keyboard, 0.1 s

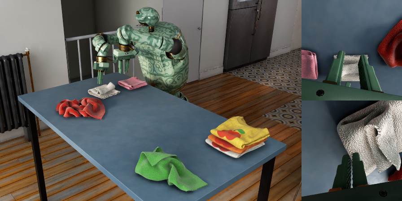R -305 699 1895, -9 95 -28, 59 -18 -79, 5. L -147 569 1725, -9 99 7, -83 -4 -56, 25. Base. Camera 1553, 0 40 92, 100 0 0

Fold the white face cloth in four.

R> d1 f8 s3 q1 z2
